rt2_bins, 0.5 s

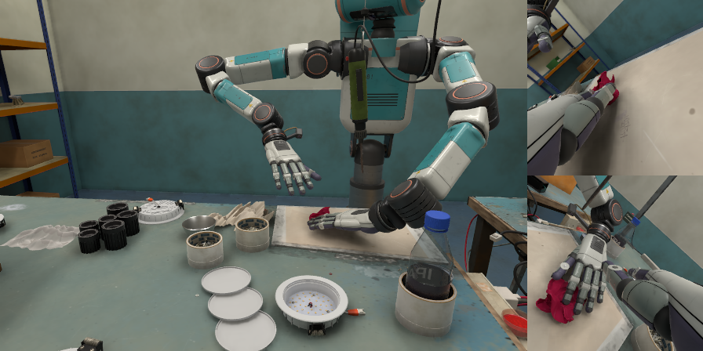R 390 -256 858, 19 9 -98, 89 40 21, 33, tips 67 92 82, 26 138 95, 4 143 104, -17 129 105, -40 110 92. L 471 -123 750, -15 -17 -97, 64 73 -23, 26, tips 56 -104 74, 27 -140 92, 4 -150 96, -18 -142 92, -40 -120 81. Camera 1183 -224 1148, -95 -12 -30, -13 99 -1

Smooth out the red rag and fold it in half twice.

0 118 134 121 129 126 130 182 127 128 130 128 129 127 128 128 128 128 130 127 129 129 126 128 128 128 128 128 128 225 128 128 128 128 128 128 128 128 128 128 128 128 128 128 128
